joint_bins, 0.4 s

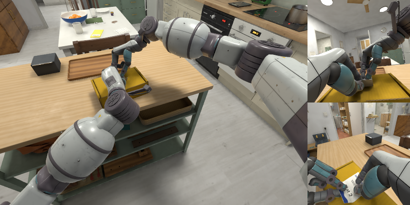R joints 104 41 -76 73 120 -63 -13, 826 -126 98, -41 40 -82, 71 70 -1, 0, tips 21 46 153, 24 70 155, 8 55 93. L joints 69 16 -59 113 -26 -80 86, 769 -107 102, 68 -25 -69, -73 -33 -60, 0, tips 22 -48 153, 25 -64 155, 9 -56 81. Torso joints 414. Base. Camera 217 -33 516, 63 -28 -72, -41 -91 0

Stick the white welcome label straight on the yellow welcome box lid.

127 127 129 127 127 128 127 1 128 128 128 128 128 128 128 128 128 128 128 128 128 128 128 128 0 128 130 128 128 128 128 128 128 128 128 128 128 128
